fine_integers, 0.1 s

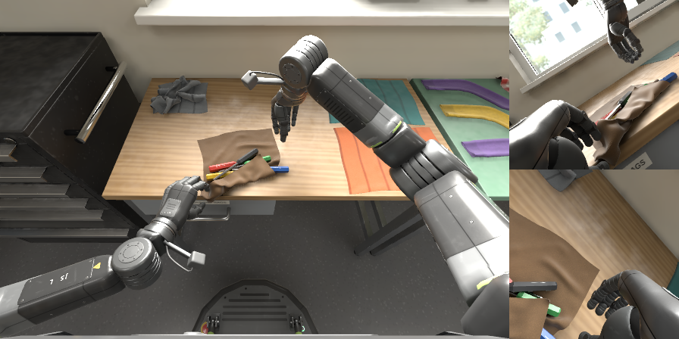R 530 -71 881, -34 -6 -94, 92 15 -35, 30, tips 15 25 125, 21 70 125, 4 69 125, -12 70 122, -27 72 109. L 373 137 805, 53 -24 -81, -81 15 -57, 28, tips 15 -25 124, 21 -68 125, 4 -68 125, -12 -69 122, -28 -71 109. Base. Head 0 52. Camera 100 1 1338, 56 0 -83, 0 -100 0
52951,-7108,88084,-18657,-22041,4009,2974,1465,2455,12479,2109,6955,12534,416,6902,12515,-1235,6995,12168,-2724,7153,10898,37319,13667,80454,-17158,21451,-7841,2797,1500,-2513,12391,2092,-6820,12528,418,-6800,12496,-1244,-6862,12189,-2761,-7057,10914,0,0,0,0,9066

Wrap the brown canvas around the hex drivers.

52971,-7131,88072,-18655,-22039,4008,2949,1482,2462,12481,2100,6894,12490,414,6897,12518,-1291,6957,12163,-2725,7156,10895,37182,13935,80653,-17161,21451,-7846,2802,1493,-2510,12392,2057,-6893,12543,459,-6853,12522,-1206,-6837,12189,-2753,-7065,10911,-5,-1,0,-22,9062
